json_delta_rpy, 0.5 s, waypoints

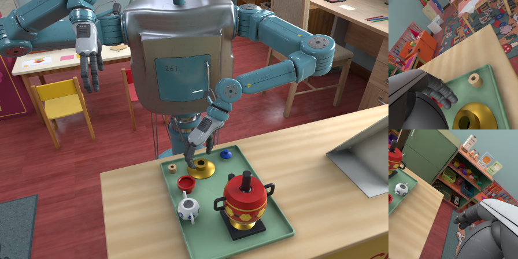R 406 -242 309, 0 0 -100, 100 0 0, 96, tips 15 -12 123, 21 106 124, 4 106 125. L 486 24 57, 0 0 -100, -64 77 0, 58, tips 15 -10 124, 21 -83 125, 4 -83 126. Base. Camera 1152 -32 682, -79 5 -61, 9 100 -3

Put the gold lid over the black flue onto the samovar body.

{"right": {"position": {"x": -0.1, "y": 0.0, "z": 0.3}, "rotation": {"roll": -0.2, "pitch": 0.1, "yaw": 0.0}}, "left": {"position": {"x": 0.7, "y": -0.3, "z": -12.7}, "rotation": {"roll": 0.0, "pitch": 0.0, "yaw": -0.1}, "grip": 0.48, "thumb": {"thumb_x": 0.0, "thumb_y": -7.0, "thumb_z": 0.0}, "index": {"index_x": 0.0, "index_y": 5.0, "index_z": 0.0}, "middle": {"middle_x": 0.0, "middle_y": 5.9, "middle_z": 0.0}}, "base": {"forward": -0.1, "left": -0.4, "turn_left": 0.0}}
